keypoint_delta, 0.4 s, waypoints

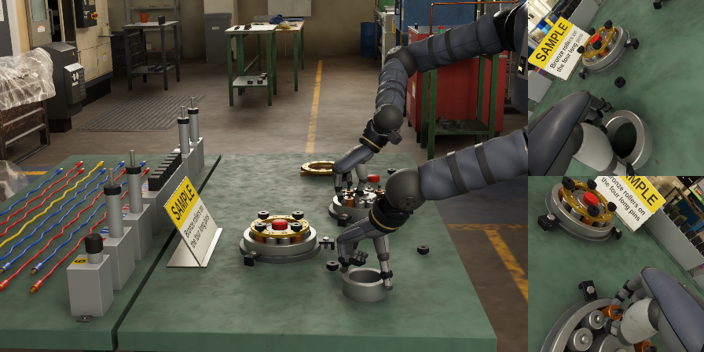R 198 534 1691, 0 100 0, -99 0 -17, 9, tips 16 30 124, 15 61 125, 6 45 62, -10 43 56, -22 42 51. L 178 549 1254, 0 100 0, 66 0 -75, 67, tips 15 9 124, 15 -102 125, 6 -44 74, -10 -40 66, -21 -39 60. Base. Camera 1435, -1 27 96, 100 3 0

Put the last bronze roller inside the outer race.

R500472502505500501496500499t500499500i500502500m500500501r500500500l500500500 L500503500493500507506500492t500492500i500508500m500500500r500500500l500500500
